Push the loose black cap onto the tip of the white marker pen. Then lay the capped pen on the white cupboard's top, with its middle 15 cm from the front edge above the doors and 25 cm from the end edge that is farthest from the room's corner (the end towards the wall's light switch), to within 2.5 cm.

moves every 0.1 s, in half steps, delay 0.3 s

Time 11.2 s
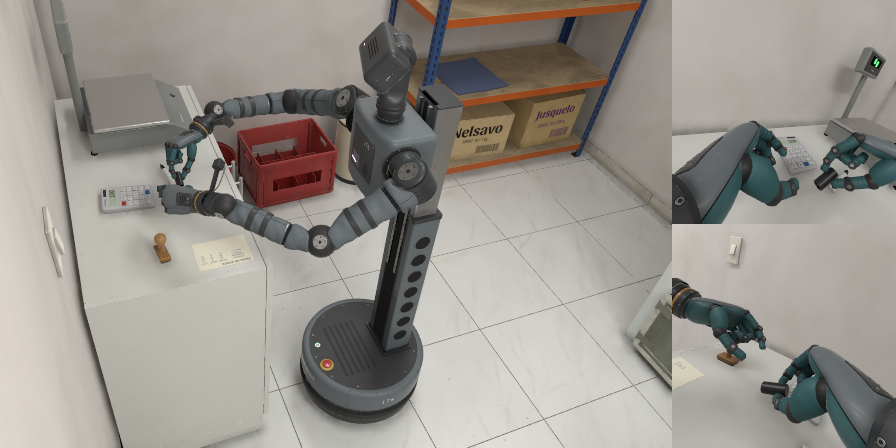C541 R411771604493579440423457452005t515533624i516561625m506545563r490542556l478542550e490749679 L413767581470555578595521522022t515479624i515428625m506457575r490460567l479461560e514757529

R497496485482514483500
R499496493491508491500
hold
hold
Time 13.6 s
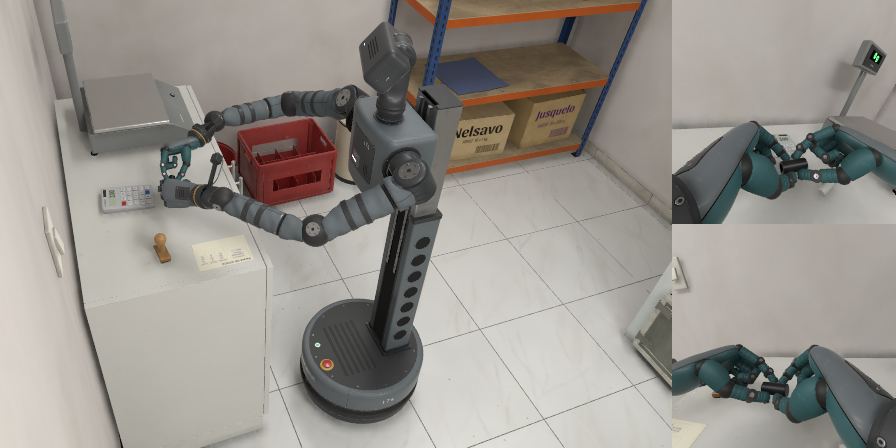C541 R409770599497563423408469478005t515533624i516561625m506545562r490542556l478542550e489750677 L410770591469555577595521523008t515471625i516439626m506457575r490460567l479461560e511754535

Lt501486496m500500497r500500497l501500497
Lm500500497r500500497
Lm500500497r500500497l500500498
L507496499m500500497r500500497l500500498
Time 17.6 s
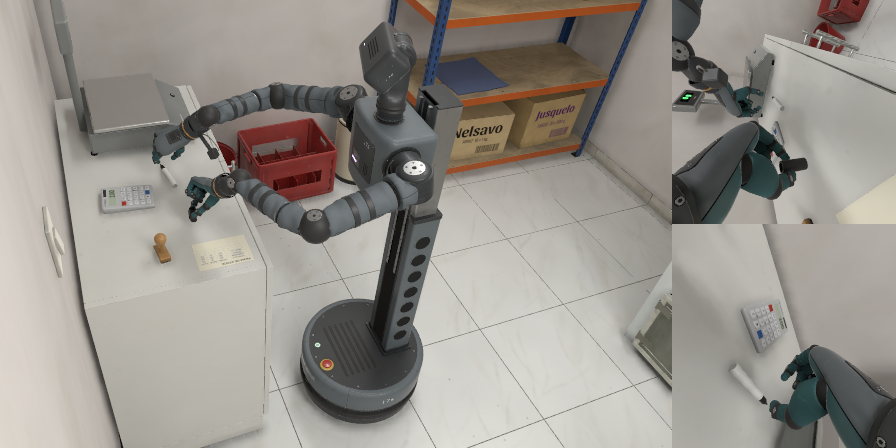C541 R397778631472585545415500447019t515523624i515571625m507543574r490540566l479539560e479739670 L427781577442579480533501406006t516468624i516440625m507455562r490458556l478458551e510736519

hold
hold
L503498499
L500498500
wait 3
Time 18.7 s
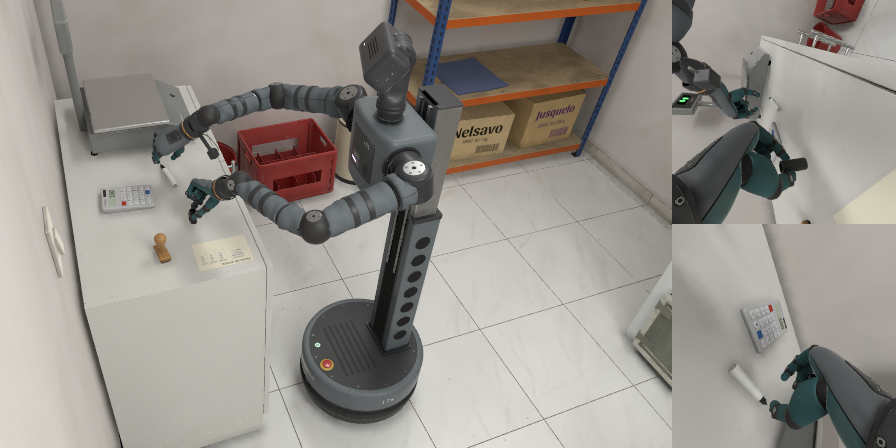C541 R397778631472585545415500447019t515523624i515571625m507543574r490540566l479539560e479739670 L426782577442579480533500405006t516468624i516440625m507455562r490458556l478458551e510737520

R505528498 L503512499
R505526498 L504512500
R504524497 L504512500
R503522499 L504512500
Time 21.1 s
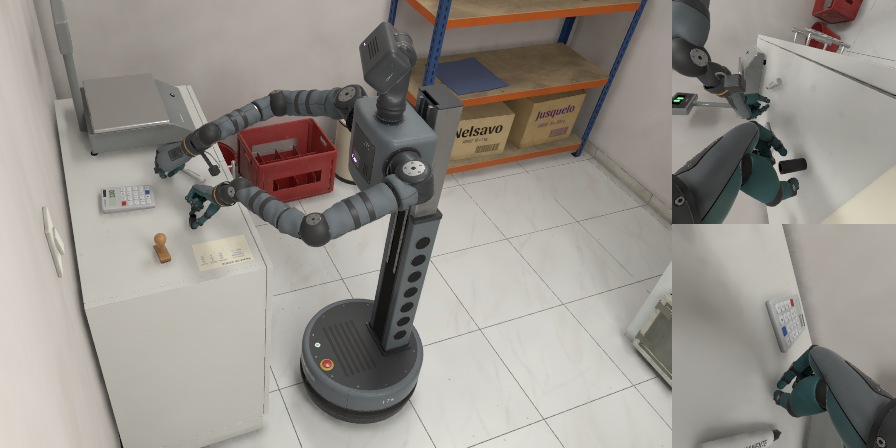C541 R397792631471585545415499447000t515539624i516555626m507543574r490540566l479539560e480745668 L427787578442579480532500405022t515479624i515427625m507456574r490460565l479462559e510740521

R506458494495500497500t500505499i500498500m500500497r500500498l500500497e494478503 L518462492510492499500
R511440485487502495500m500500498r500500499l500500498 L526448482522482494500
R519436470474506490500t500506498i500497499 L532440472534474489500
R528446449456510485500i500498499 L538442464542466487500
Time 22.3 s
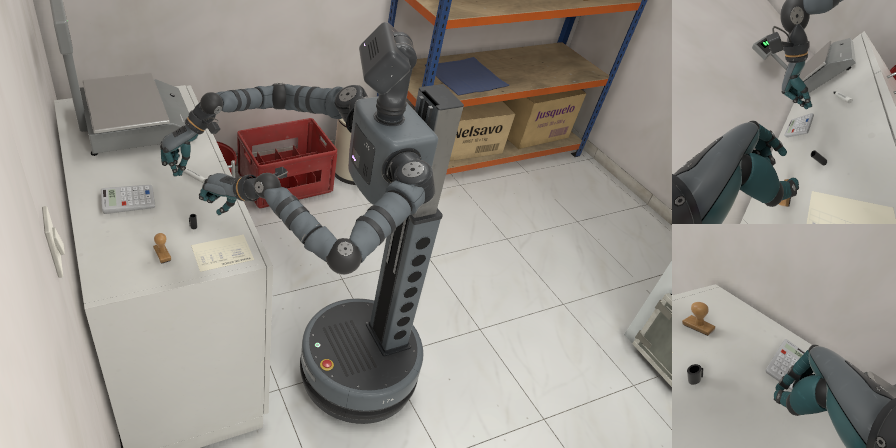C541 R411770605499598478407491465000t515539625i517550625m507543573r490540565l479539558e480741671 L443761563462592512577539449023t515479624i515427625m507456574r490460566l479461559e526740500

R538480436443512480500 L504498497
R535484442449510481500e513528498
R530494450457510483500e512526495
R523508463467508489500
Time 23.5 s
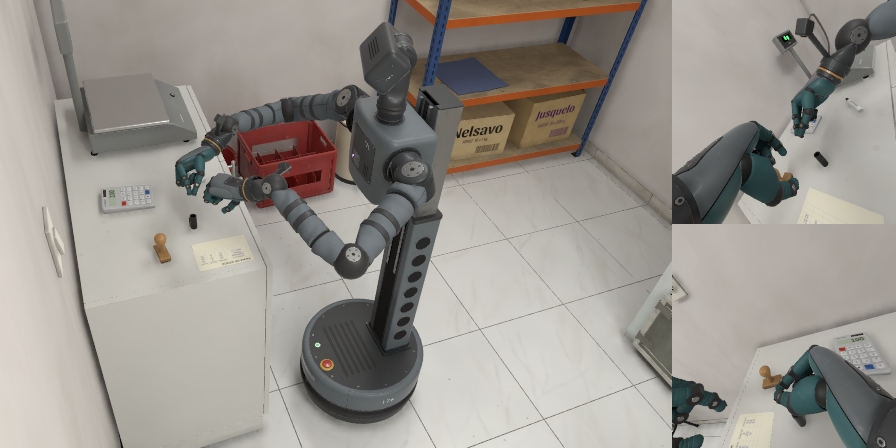C541 R425764579513553416401500485000t515539625i517550625m506543574r490540565l478539559e487753673 L446758560463591518582541460023t515479624i515427625m507456574r490460566l479461559e530741497

hold
Rt500504499i500501500
hold
hold
Rt500503499
Ri500502500
hold
Rt500504499i500501500
hold
hold
Rt500503499
Ri500502500
hold
Ri500501500
Rt500504499
hold
hold
hold
Rt500503499i500502500
hold
hold
hold
Rt500504499i500501500
hold
Rm500500499
Rt500503499i500502500
hold
hold
hold
Rt500504499i500501500
hold
hold
hold
Rt500503499
hold
Ri500502500
hold
Rt500504499
hold
hold
hold
Rt500503499
hold
hold
hold
hold
Rr500500499
hold
hold
hold
hold
hold
hold
hold
Rt500504499
hold
hold
Rt500503499
hold
hold
hold
Rt500504499
hold
hold
Rt500503499
hold
hold
hold
Rt500504499
Rl500500499
hold
Rt500503499
hold
Rl501500500
Ri500501500
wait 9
R500500509508496507500t500502499i500504501
R497502521516492511500t500492500i499513502r500500501l500500501
R496504537527488517500t500483500i498522502m500500501
R493508549536484522500t500481500i497522500m500500502r500500502l500500502
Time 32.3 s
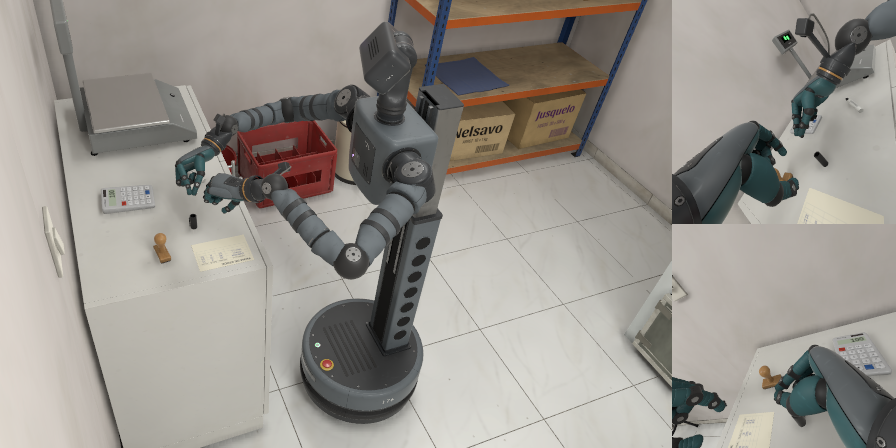C541 R425764579513553416401500485000t514539624i518550625m507543573r490540564l479539558e487753673 L445758560463591518582541460023t515479624i515427625m507456574r490460566l479461559e530741497

R490508559543480526500i498516498
R491510561548478529500i499507498
R490512563550478530500t501499500i500502499
R490512563548478529500i500499500
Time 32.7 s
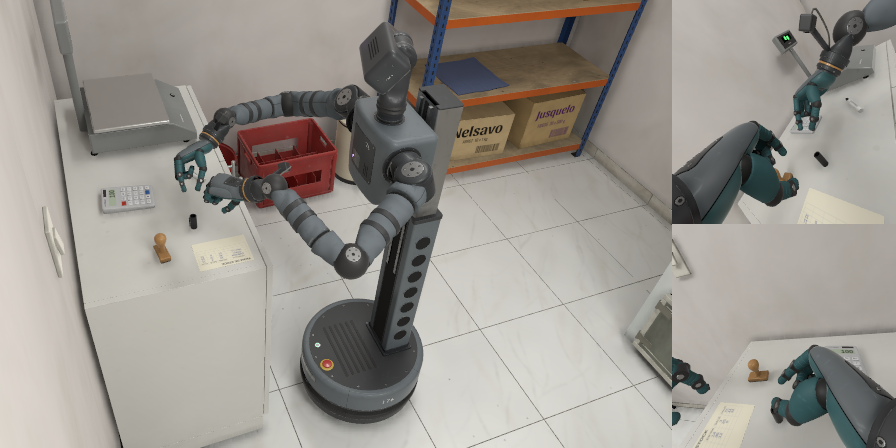C541 R423766587512569429403492476016t514525624i516568627m507543574r490540565l479539559e487748676 L445758561463591518582541460023t515479624i515427625m507456574r490460566l479461559e530741497

R492512564548478529500
R492514564550478530500t500501500
R493514562549478532500
R493516562549478532500t500501500i499499500
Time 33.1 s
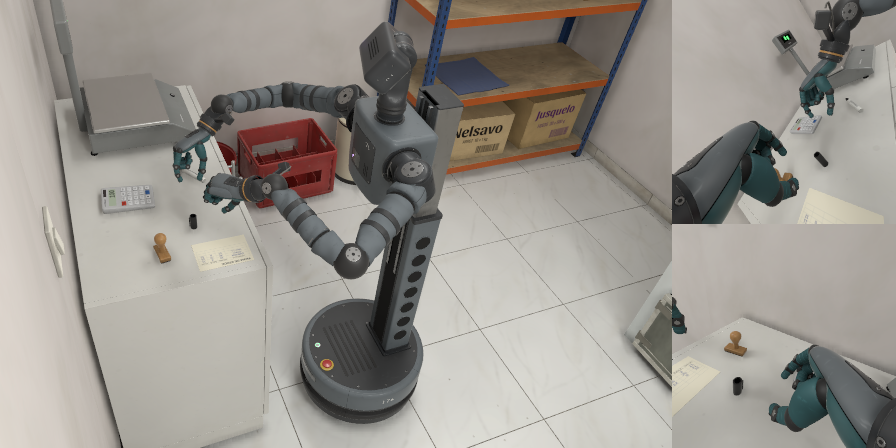C541 R420770602503592460412484455025t515519624i515574625m507543575r490540566l479539560e487742679 L445758561463591518582541460023t515479624i515427625m507456574r490460566l479461559e530741497

R494516563548478529500t500501500
R494516563548478529500i500499500
R493516558544478527500
R495514550539482524500
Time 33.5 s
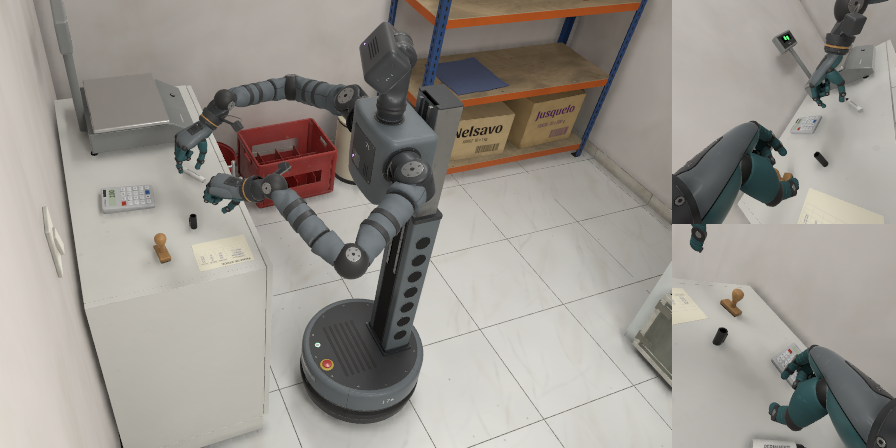C541 R417773618484599495425485436024t515520624i515574626m507543575r490540566l479539560e489738683 L445758561463591518582541460023t515479624i515427625m507456574r490460566l479461559e530741497

R497512537530486519500
R499508527521490512500
R501502514510496506500
R503500504
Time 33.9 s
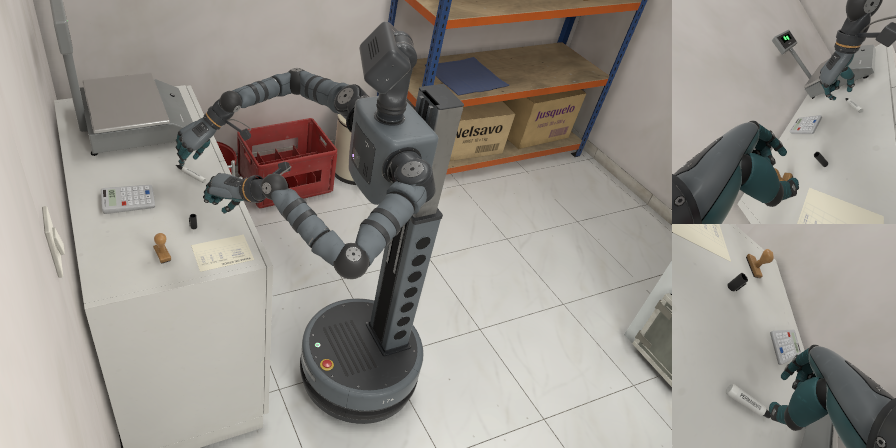C541 R414777632463590524439495421023t515521624i515573626m507543575r490540566l479539560e493735687 L445758561463591518582541460023t515479624i515427625m507456574r490460566l479461559e530741497

hold
R503498499500500500500
R503498499
R503500499
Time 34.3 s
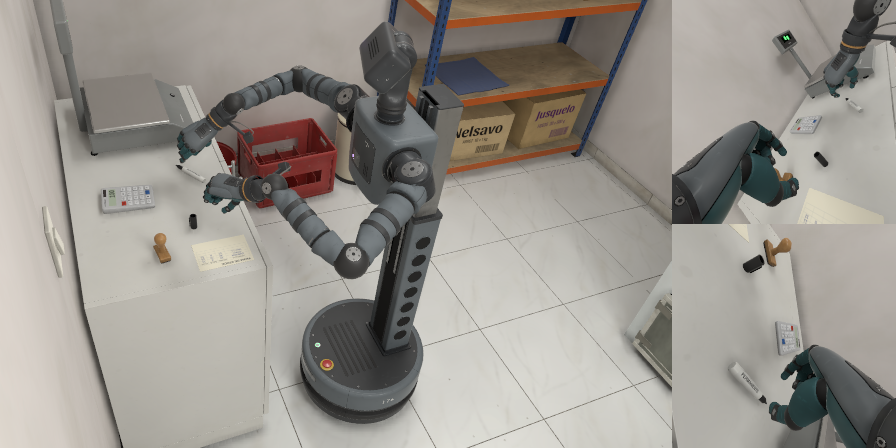C541 R414778636457585530442500418023t515521624i515573626m507543575r490540566l479539560e495734689 L445758561463591518582541460023t515479624i515427625m507456574r490460566l479461559e530741497

R504508497
R504520497
R504526497
R503528499
R503528499
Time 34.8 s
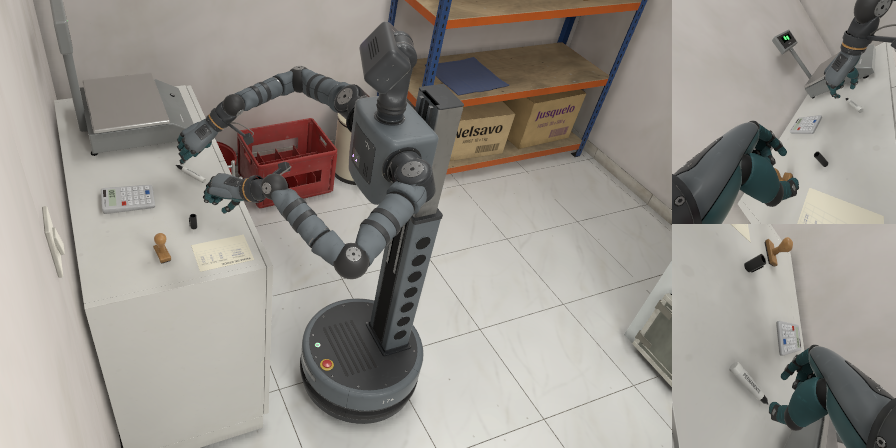C541 R414779636457585530442500418023t515521624i515573626m507543575r490540566l479539560e495735689 L446758561463591518582541460023t515479624i515427625m507456574r490460566l479461559e530741497

R504526497
R504524497
R503522499
R503520499
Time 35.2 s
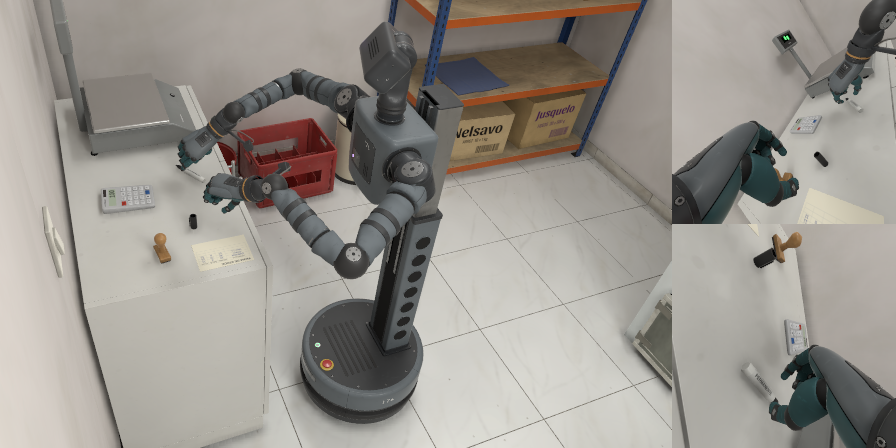C541 R414786636457585530442500418023t515521624i515573626m507543575r490540566l479539560e495736688 L445758561463591518582541460023t515479624i515427625m507456574r490460566l479461559e530741497

R504518500t500502500i500496500
R503512499t500504500i500494500
R503508499t500504500i500494500
R503504499t500504500i500493500
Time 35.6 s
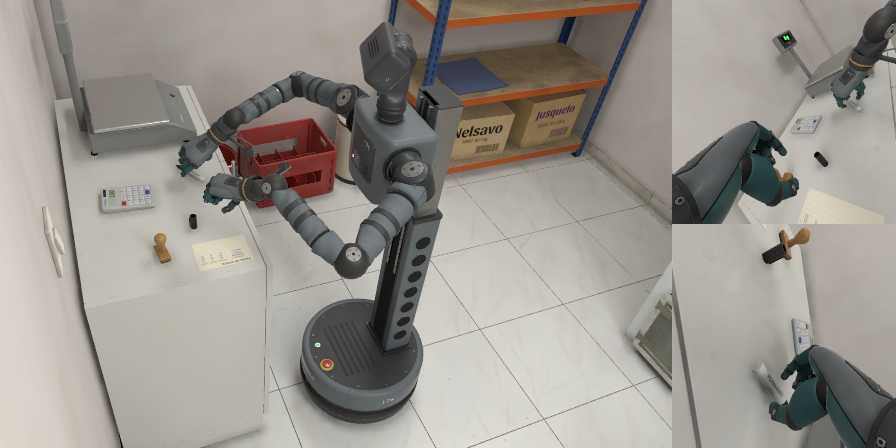C541 R414791636457585530442500418022t515521624i515573626m507543575r490540566l479539560e494738688 L445758561463591518582541460023t515479624i515427625m507456574r490460566l479461559e530741497

Rt500504500i500493500
Rt500504500i501493499
Rt500504500i501492499
Rt500504500i501493500
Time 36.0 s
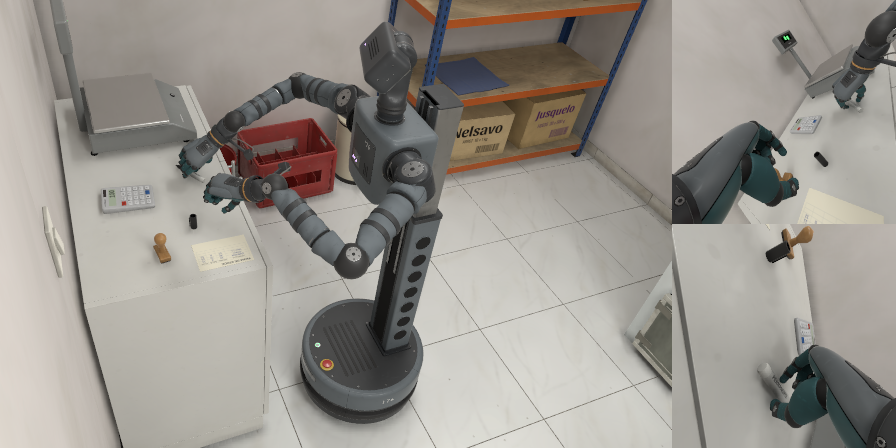C541 R414792636456585530442500418015t515525624i515566626m507543575r490540566l479539560e495739687 L446758560463591518582541460023t515479624i515427625m507456574r490460566l479461559e530741497

Rt500505500
Rt500501500i500498500
Rt501505498i501493497m500500499r500500499l500500499
Rt501511497i502488495m500500497r500500497l500500497
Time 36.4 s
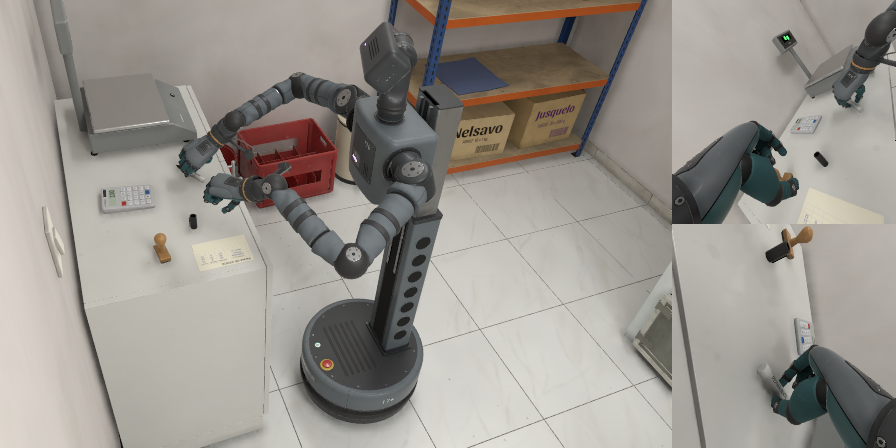C541 R414792636456585530442500418007t515529625i516559626m507543575r490540566l479539560e495739687 L446758560463591518582541460023t515479624i515427625m507456574r490460566l479461559e530741497

Rt502515496i503485494
Rt501514496m500500497r500500497l501500497
R504496500t501514496m500500497r500500497l501501498
R504492500i502485495m500500497l501501498
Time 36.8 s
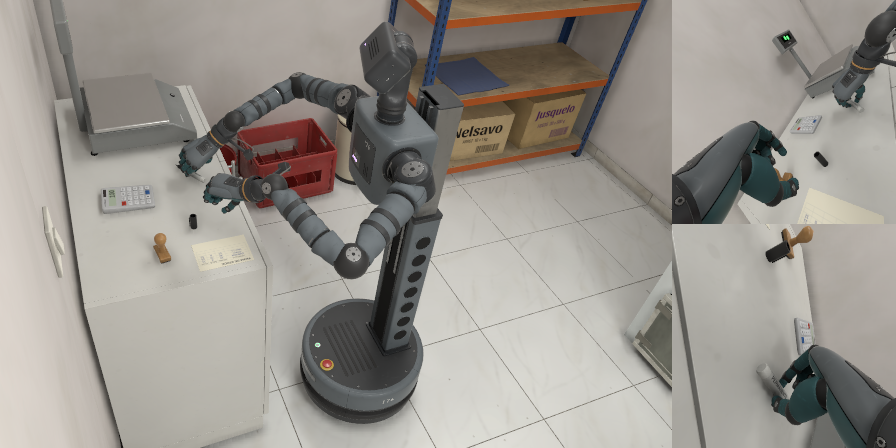C541 R414792636456585530442500418005t515530624i516557625m507543573r490540564l479539558e495739687 L445758561463591518582541460023t515479624i515427625m507456574r490460566l479461559e530741497

R503484499t501512497i501488496m500500497r500500497l500500498
R501478498t501507498i501492497m500500497l500500498
R502480497t501506499i501493498m500500497r499500497l500500498
R504486497m500500497r499501498l500501498
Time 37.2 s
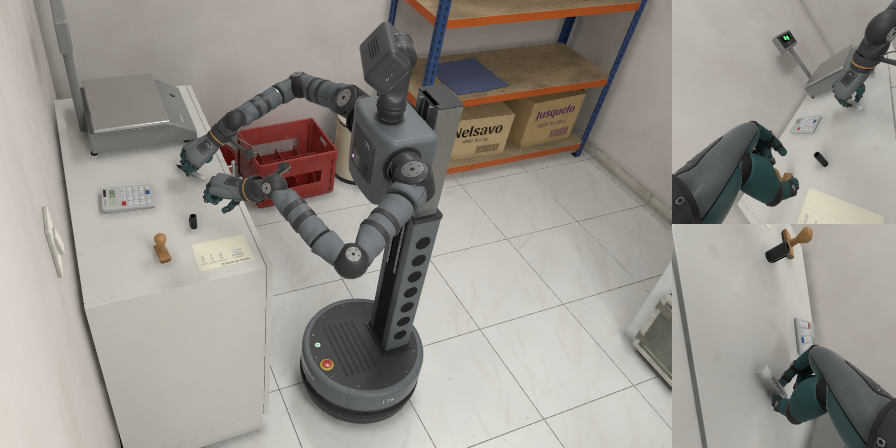C541 R414792636457585530442500418005t515531624i516557626m507543569r491540561l479540555e495739688 L445758561463591518582541460023t515479624i515427625m507456574r490460566l479461559e530741497

R503492499t501507498m500501498
Ri501494498r500502499
hold
hold
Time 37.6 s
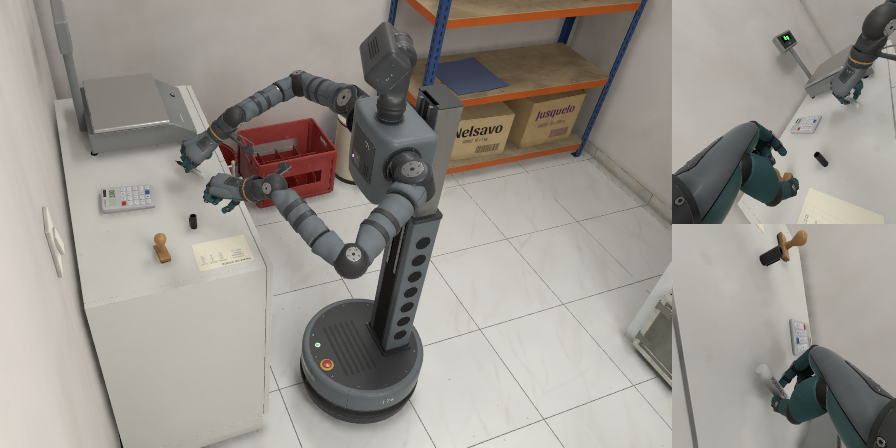C541 R414788636457585530442500418006t515530625i516557626m507544565r490541558l479541553e495738688 L446758561463591518582541460023t515479624i515427625m507456574r490460566l479461559e530741497

R503492499
R503486499
R503478499
R504472497
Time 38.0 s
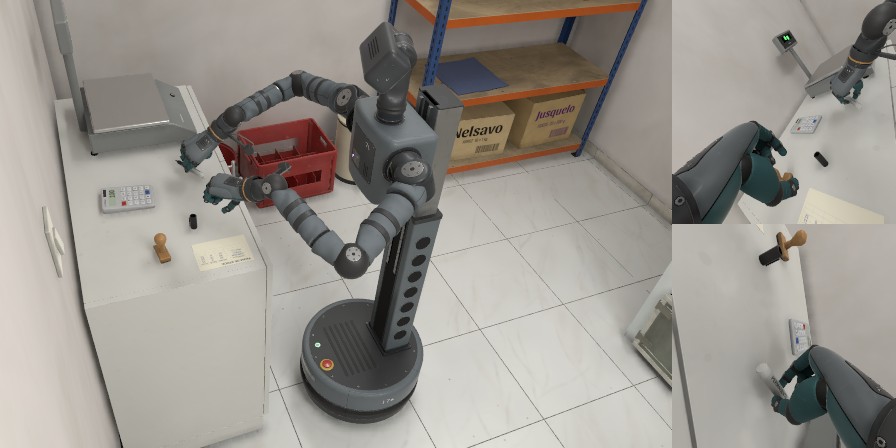C541 R414788636457585530442500418006t515530624i516558626m507545565r490542557l479541552e495738688 L445758561463591518582541460023t515479624i515427625m507456574r490460566l479461559e530741497

R504456493497502498500
R505444482488506493500
R507446463473512483500
R511458444459518475500
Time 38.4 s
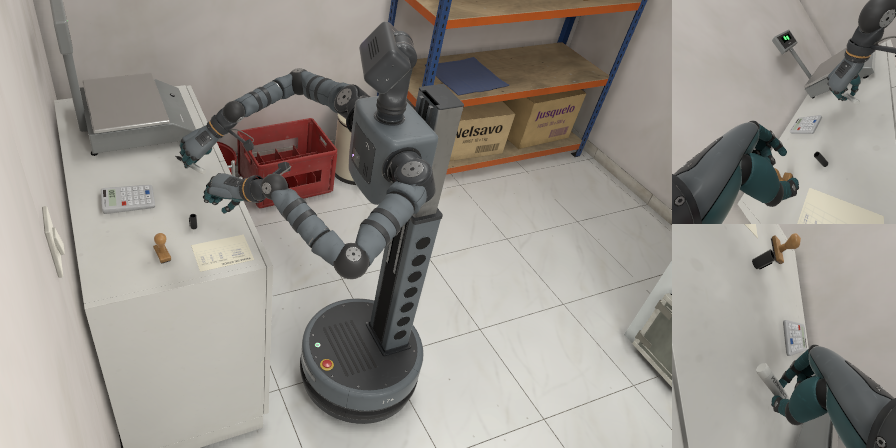C541 R414783636457585530442500418006t515530624i516558626m507545565r490542557l479541552e495736688 L445758561463591518582541460023t515479624i515427625m507456574r490460566l479461559e530741497

R511468435454522472500e474506476
R512476433453522469500e475510475
R512478433450522470500
R513482436450522470500
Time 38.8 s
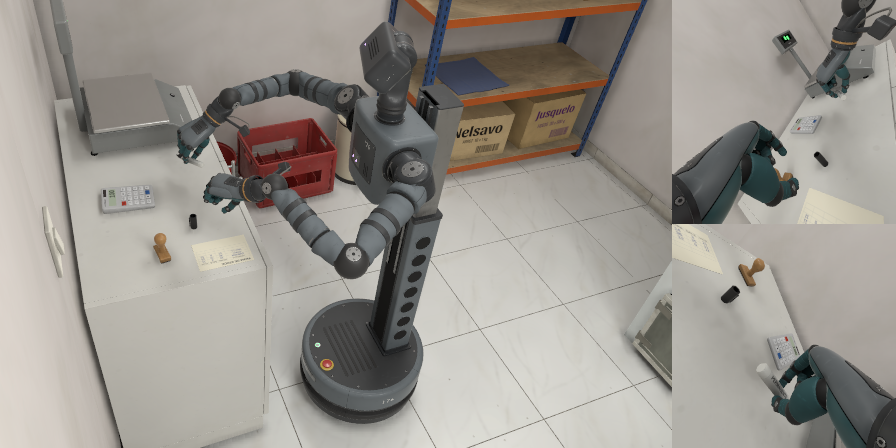C541 R416773626472595512433490426006t515530624i516558626m507545565r490542557l479541552e492736686 L445758561463591518582541460023t515479624i515427625m507456574r490460566l479461559e530741497

R513482436452522471500
R514482434452522471500
R513484436452522471500
R514484437452524471500
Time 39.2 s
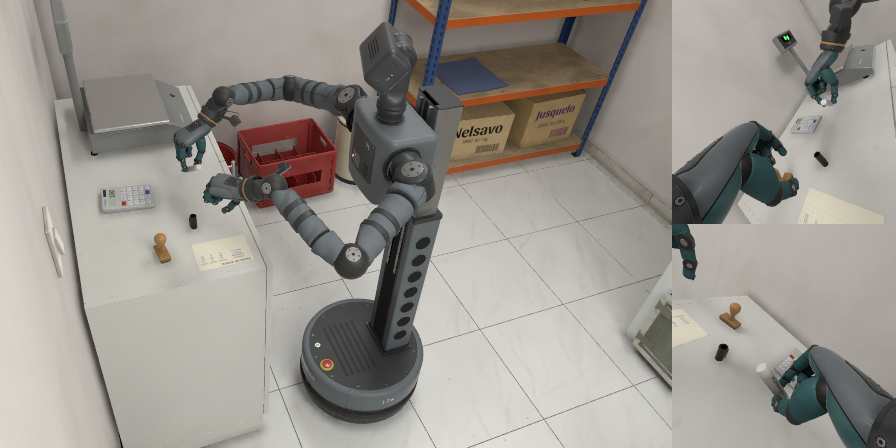C541 R419769610495598479419483444006t515530624i516558626m507545565r490542557l479541552e487739681 L445758561463591518582541460023t515479624i515427625m507456574r490460566l479461559e530741497

R515484435452524471500
R515486435452522471500
R515490440456520473500
R514496446461518476500
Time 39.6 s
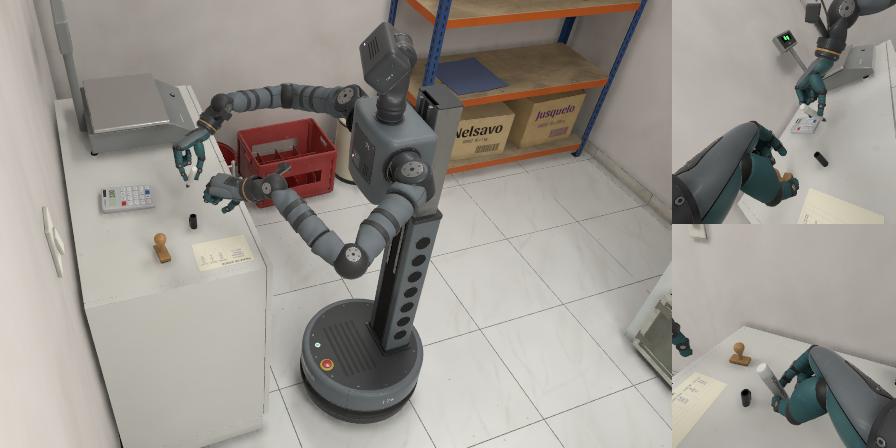C541 R422765594509583444407487465006t515530624i516558626m507545565r490542557l479541552e486743678 L445758561463591518582541460023t515479624i515427625m507456574r490460566l479461559e530741497

R512506458471514482500
R508516473479508488500
R506512485490504494500
R505504496497502498500
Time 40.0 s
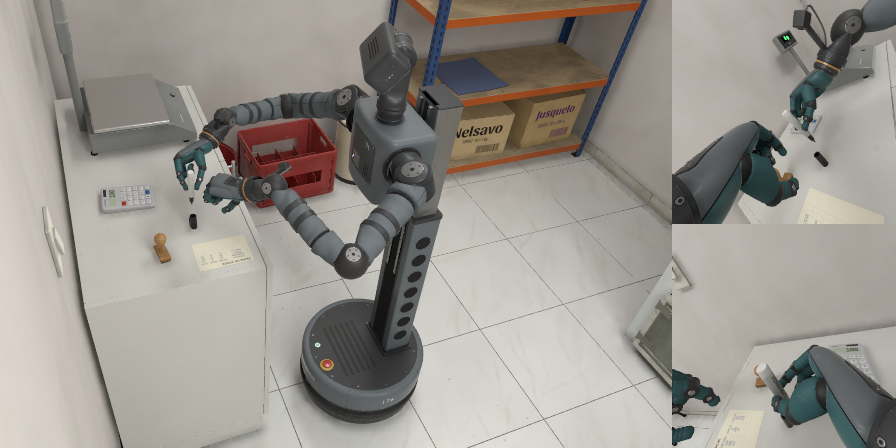C541 R424763581513559420402497482006t515530624i516558626m507545565r490542557l479541552e486750674 L445758560463591518582541460023t515479624i515427625m507456574r490460566l479461559e530741497

hold
hold
R502502501
R501508503502500501500
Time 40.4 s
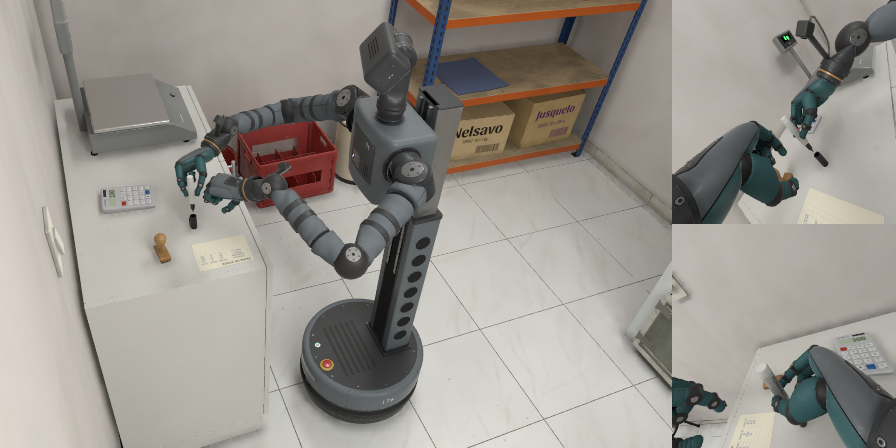C541 R425764578513552416401500485006t515530624i516558626m507545565r490542557l479541552e487754672 L445758561463591518582541460023t515479624i515427625m507456574r490460566l479461559e530741497

R502514501
R502518501 L500498500
R502522501501500503500 L495498504
R503524499 L490498513
R503526499500500500500 L482500520
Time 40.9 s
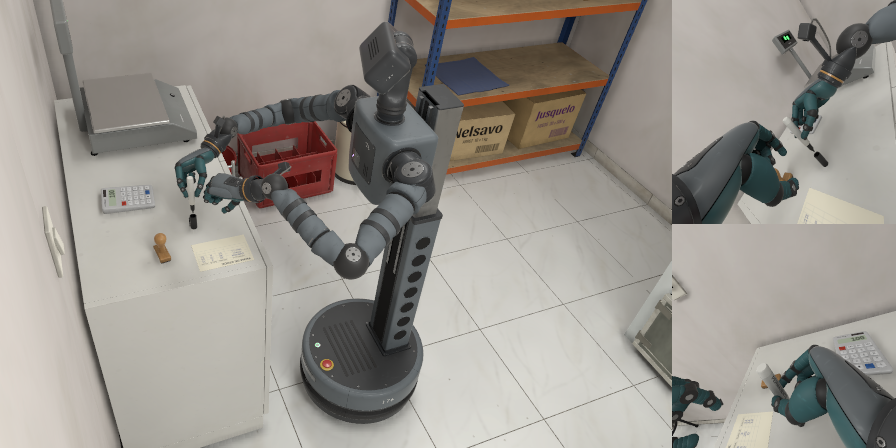C541 R425766579513553416401500485006t515530624i516558626m507545565r490542557l479541552e487754672 L445758561463591518582541460023t515479624i515427625m507456574r490460566l479461559e530741497

R503526499e499504497 L475498528
R503522499 L468498533
R502516501 L466498536
R504514500 L468500533
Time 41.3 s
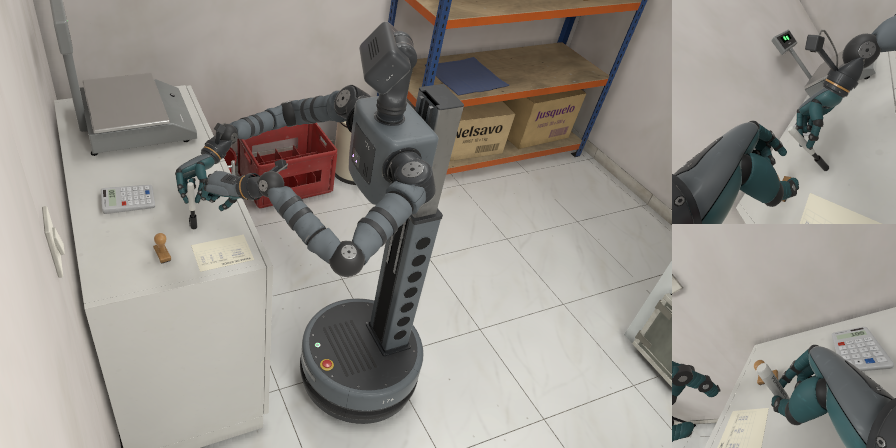C541 R425772579512553416401499485006t515530624i516558626m507545565r490542557l479541552e489756672 L443758563463591518582541460023t515479624i515427625m507456574r490460566l479461559e527741500

R503510499 L473502528
R504506497 L482506520
L489508512
hold
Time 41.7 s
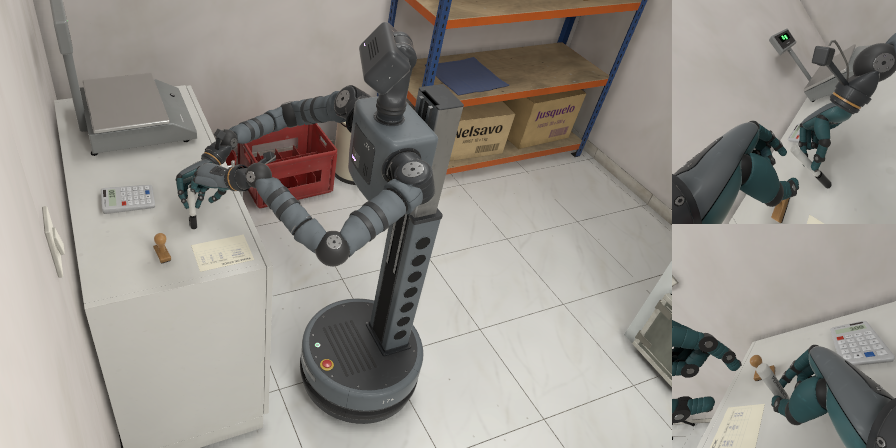C541 R424776579512553416401499485006t515530624i516558626m507545565r490542557l479541552e489757672 L435758571464592518582540460023t515479624i515427625m507456574r490460566l479461559e519740507

L502502501
hold
hold
L503502499
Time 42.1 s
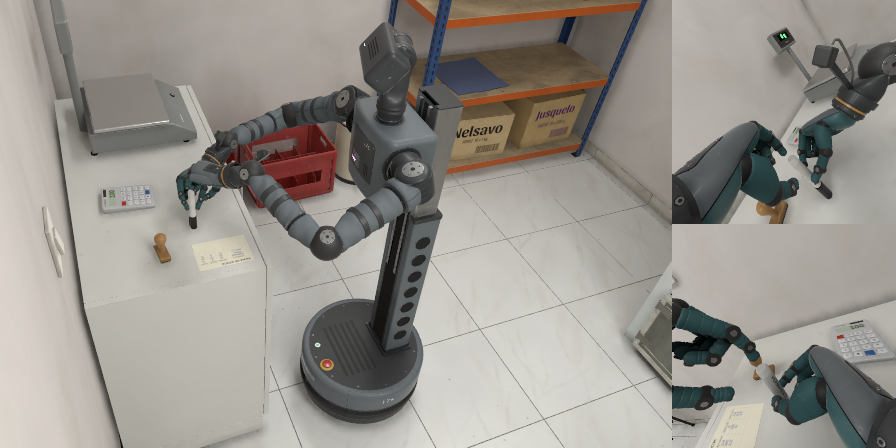C541 R425777579512553416401499485006t515530624i516558626m507545565r490542557l479541552e489757672 L431759574464591517582540460023t515479624i515427625m507456574r490460566l479461559e517741511

L503504499
L505508498
L505512498
L503514499
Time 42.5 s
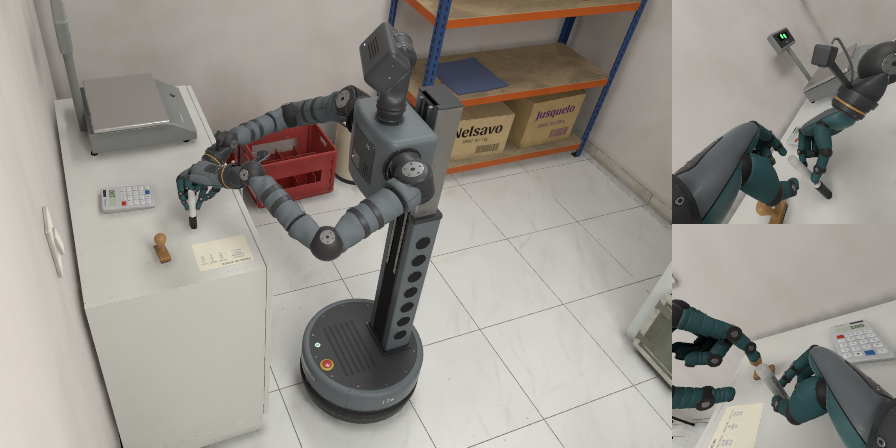C541 R425777579512553416401499485006t515530624i516558626m507545565r490542557l479541552e489757672 L431760574463591518582541460023t515479624i515427625m507456574r490460566l479461559e517741511

L503516499
L503516499
L504516497501498498500
L504518497i501504500
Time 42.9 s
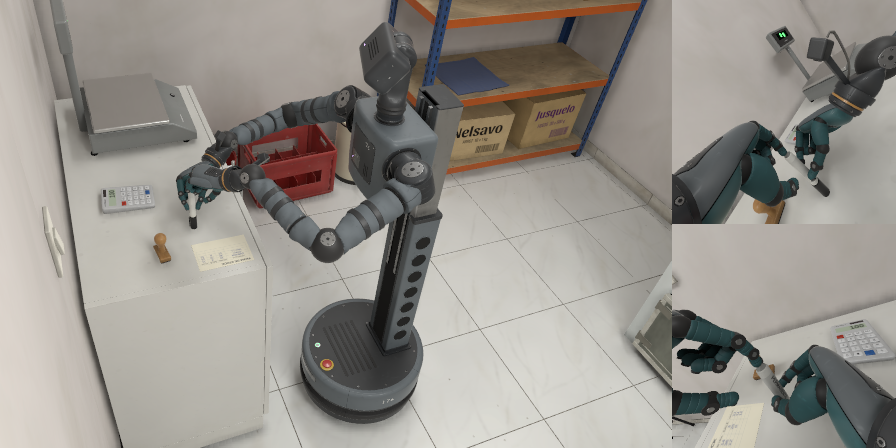C541 R425777579512553416401499485006t515530624i516558626m507545565r490542557l479541552e489757672 L431762574463591518582541460023t515479624i515427625m507456574r490460566l479461559e517743511

Ri502491497 L504518497
Rt501505499 L504518497i501507500
Rt501506499i501490497 L504516497
Rt501508498i501488496m500500499r500501499 L504510497i501509499
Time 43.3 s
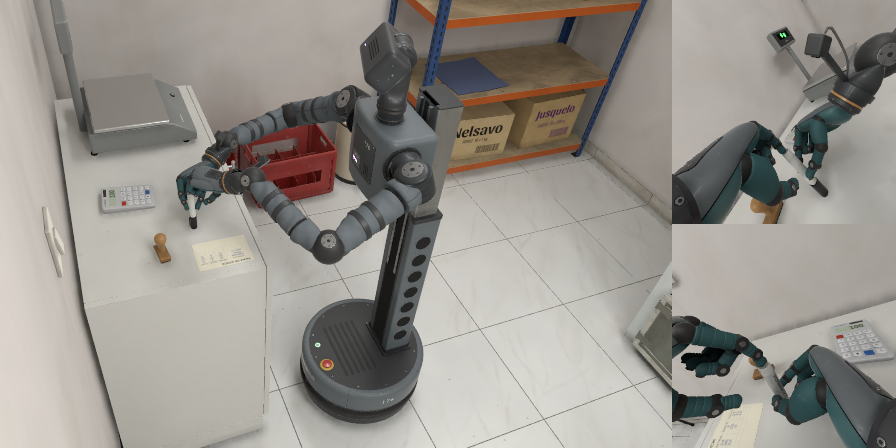C541 R425777579512553416401499485006t515531624i516559626m507545565r490542557l479541552e489757672 L431764574462591519582542461025t515479624i514423626m507456574r490460566l479461559e518744511

Rt501510498i502487496l500501499 L505502496i501510499
Rt501508498i502489496m500500498 L506488494i502510499
Rt501506499i501493498m500500499 L510472490
Rt501507498m500500501l500499500 L527450476e510468474
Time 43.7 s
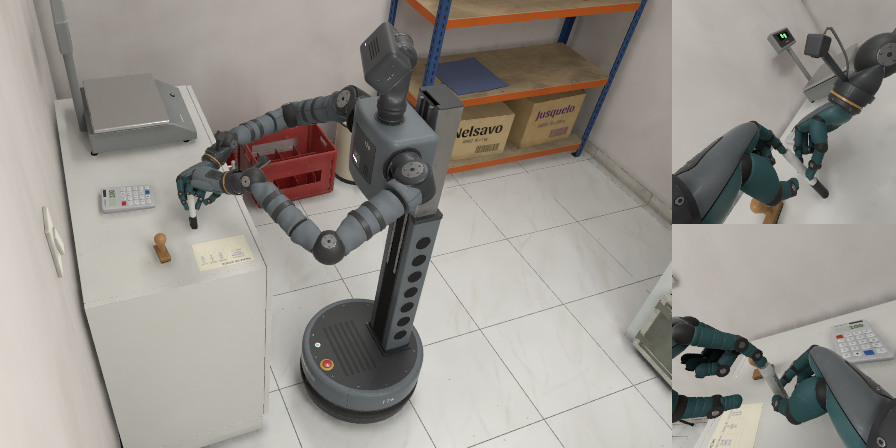C541 R424777579512553416401499485006t515531624i516558626m507545565r490542557l479541552e489757672 L431763574462590519582543461025t515479624i514424626m507456574r490460566l479461559e518744511

Ri501494498r500500501l500499501 L546436459i499497500
R504494500 L559434448i499495500
R503490499 L562438443
R503484499 L558444445i499497500
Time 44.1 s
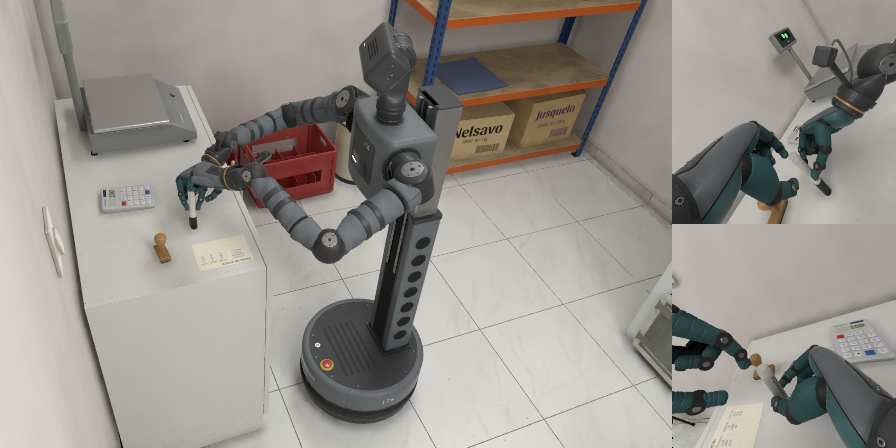C541 R424777579513553416401500485007t516530624i516557626m507545563r490543557l478542551e489757672 L434758571463591518583541461020t515479624i516433625m507456574r490460566l479461559e519740508

R503480499 L552450451
R503480499 L541462463
R503480499 L531472474
R503484499 L517484486
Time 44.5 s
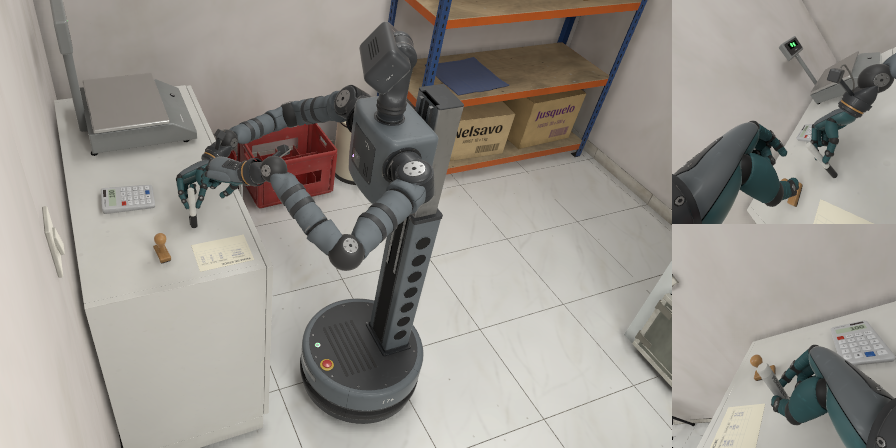C541 R425775579513553416401499485006t516530624i516557626m507545565r490543558l478541552e489756672 L446744560463591518583541461022t515479624i515428625m507456574r490460566l479461559e528734497

R503488499
hold
hold
R503498499
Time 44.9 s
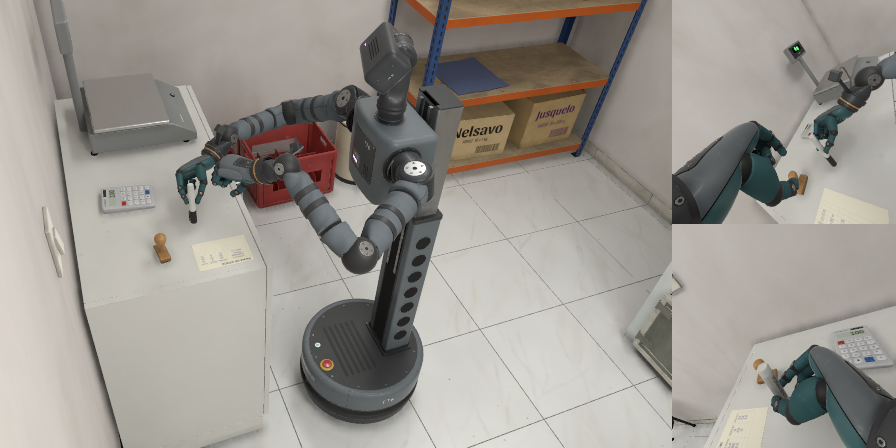C541 R425772579512553416401499485006t516530624i516557626m507545565r490543558l478541552e488755672 L452738554463591518583541461022t515479624i515427625m507456574r490460566l479461559e534731492

hold
R503498499502500501500
R502500501506494506500
R503502502511488513500
R503502504520484522500
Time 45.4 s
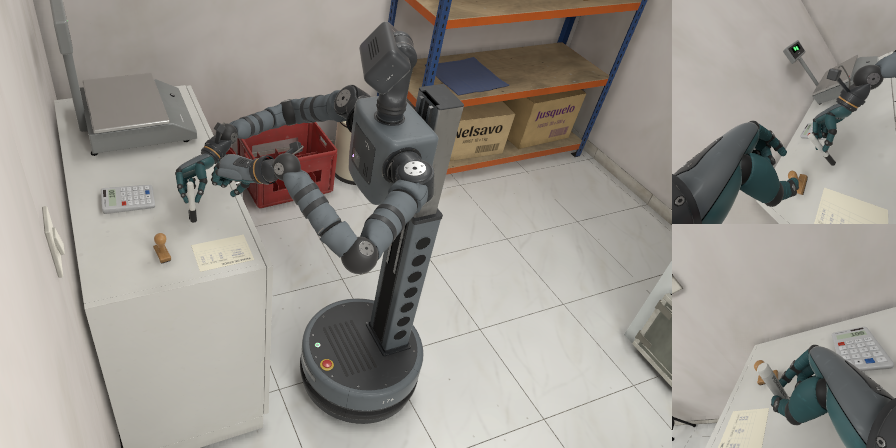C541 R425771579512553416401499485006t516530624i516557626m507545565r490543558l478541552e488755672 L452738554464591518583540461022t515479624i515427625m507456574r490460566l479461559e534731492

R503502504527478529500
R503504504532472534500
R503506504535470536500
R503506504537470537500
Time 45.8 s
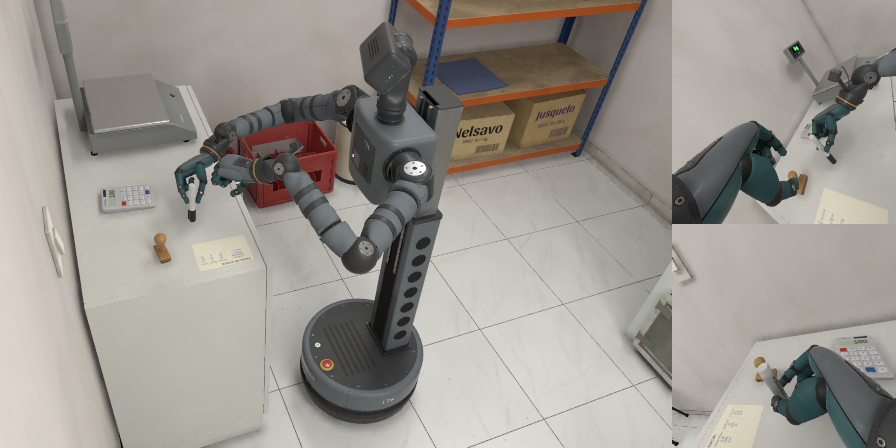C541 R425772579513561422403492477006t516530624i516557626m507545565r490543558l478541552e487753672 L452738554464591518583540461022t515479624i515427625m507456574r490460566l479461559e534731492

R503506502536468538500
R505508503536468538500
R505508503536468538500
R505508503536468538500
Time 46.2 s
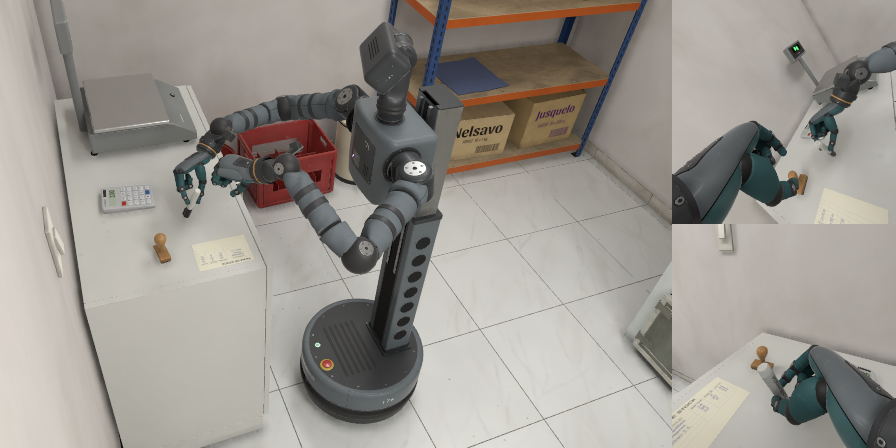C541 R424774581509582444415477452006t516530624i516557626m507545565r490543558l478541552e484750671 L452738554464591518583540461022t515479624i515427625m507456574r490460566l479461559e534731492

R505510503536468538500
R507510504536468538500
R507510504534470537500
R507514504535470536500
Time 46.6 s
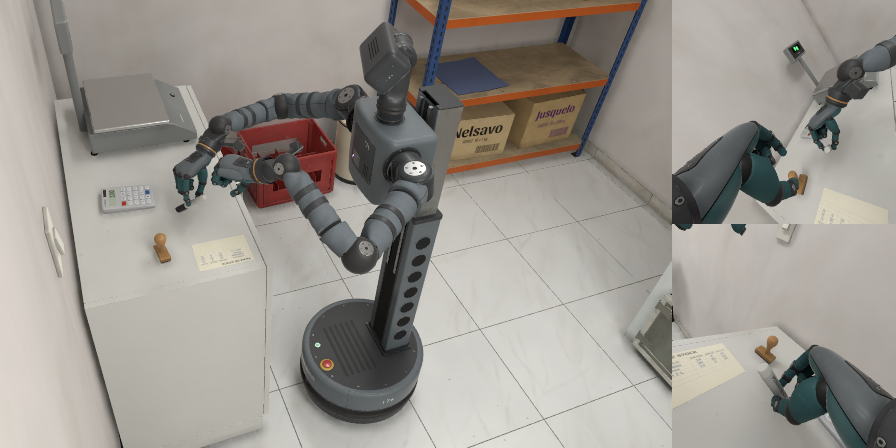C541 R424777583494595469438472427006t516530624i516557626m507545565r490543558l478541552e481748669 L452738554464591518583540461022t515479624i515427625m507456574r490460566l479461559e534731492

R507518504537470537500
R508532502535470536500
R507542499530472533500
R506540497521480523500
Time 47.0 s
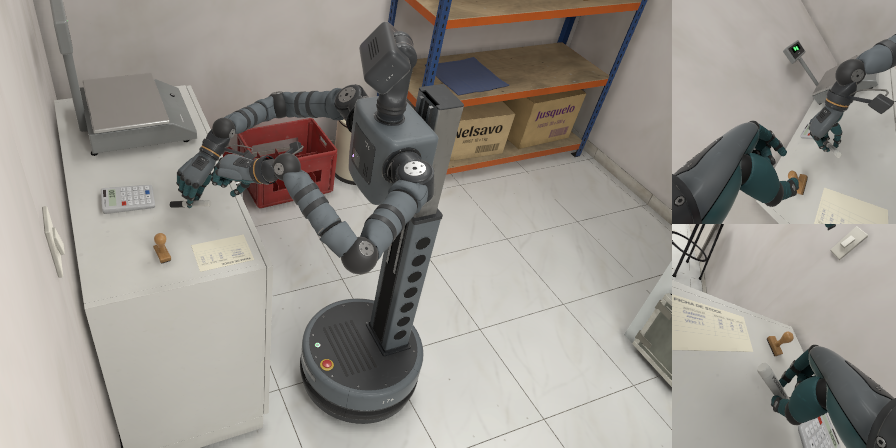C541 R424779585471595491465481408006t516530624i516557626m507545565r490543558l478541552e480746668 L452738554464591518583540461022t515479624i515427625m507456574r490460566l479461559e534731492

R505532498513488514500
R504524500508494507500
R503516499503498504500
R503512499501498503500
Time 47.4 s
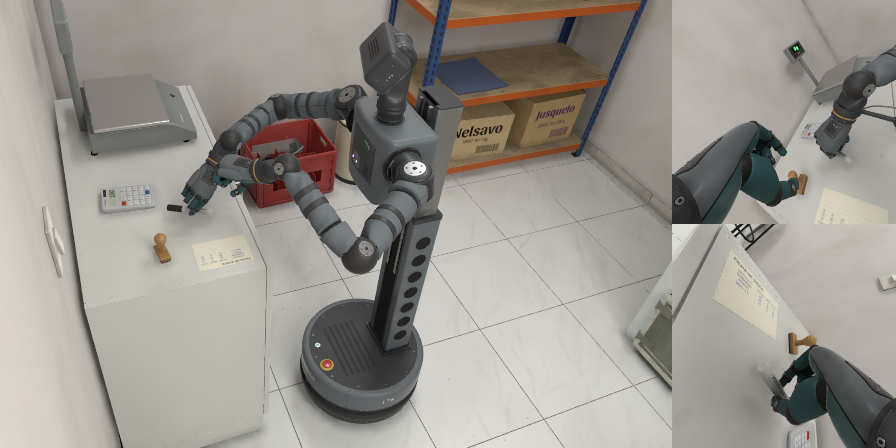C541 R424787585449586504487497401006t516530624i516557626m507545565r490543558l478541552e480747666 L452738554464591518583540461022t515479624i515427625m507456574r490460566l479461559e534731492

R503508502
R503504502
hold
hold
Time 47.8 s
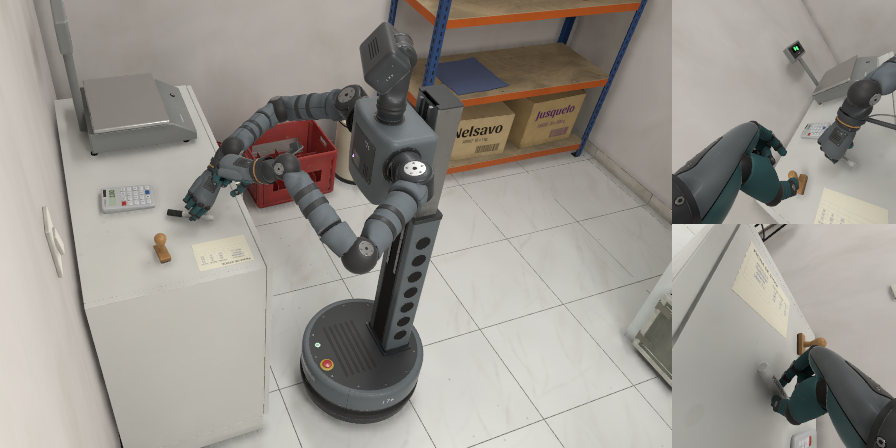C541 R424791585446584505491500400006t516530624i516557626m507545565r490543558l478541552e480749666 L452738554464591518583541461022t515479624i515427625m507456574r490460566l479461559e534731492

hold
Rt500503499i500496499
R503496499t501500500i500499500
Rt500499500i500501500
R503496499t500499500i500502500
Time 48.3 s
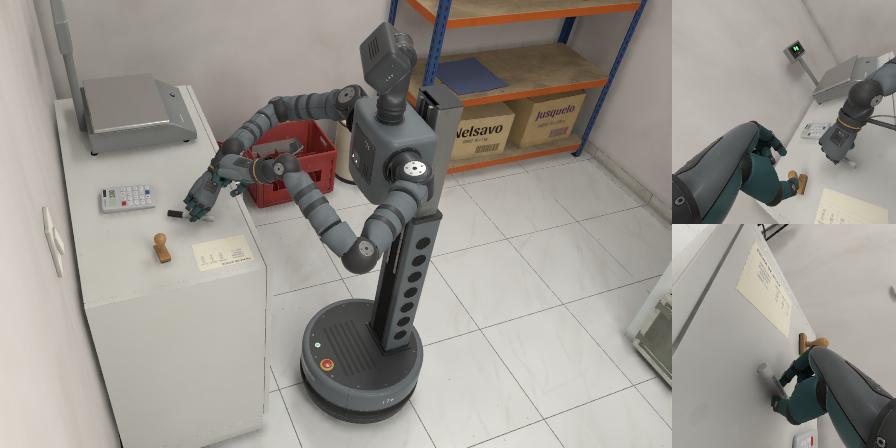C541 R424792585446584505491500400006t516530624i516557626m507545565r490543558l478541552e480749666 L452738554464591518583541461022t515479624i515427625m507456574r490460566l479461559e534731492

R502492501t500498500i500502500
R502486501t500497500i500503500
R503482502t499492500i499511500m500499503r500500502l501499502
R503474502t499487500i499516499m500498504r500500503l501498503
